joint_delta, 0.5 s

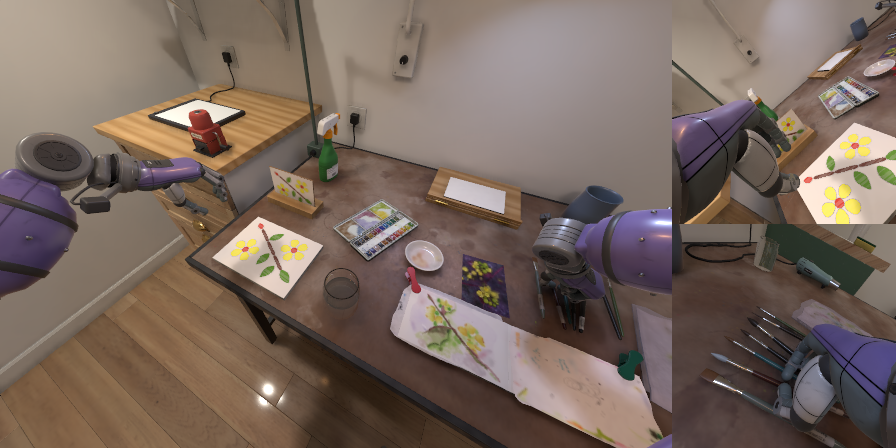R joints 118 89 -131 97 52 -76 158, 291 -609 7, 14 -13 -98, -63 -78 1, 0, tips 17 35 106, 19 56 108, 6 45 63, -10 43 56. L joints 83 37 -39 80 89 -66 -39, 619 131 189, 13 -25 -96, -45 85 -28, 32, tips 15 -23 124, 21 -70 126, 4 -70 125, -13 -71 122. Torso joints 393. Base. Camera 176 -23 523, 66 -19 -72, -28 -96 0

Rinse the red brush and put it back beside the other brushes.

R498613657631485349422512t501493500i499509499m500499511r500497509 L498501497499502504497500t500500500m500500500r500500500 T502 B500500500
